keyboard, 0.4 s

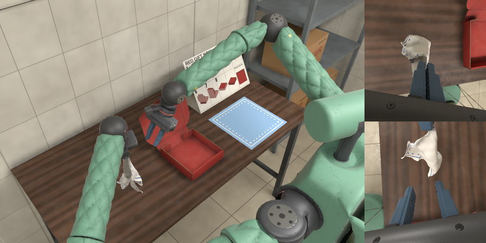R -118 911 892, -41 87 -26, -75 -15 65, 33. L -214 920 822, 2 94 33, 89 -16 42, 2. Base. Camera 1214, 0 68 74, 100 0 0

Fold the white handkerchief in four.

R> d13 f13 s13 i9 q11 j7 L> z2
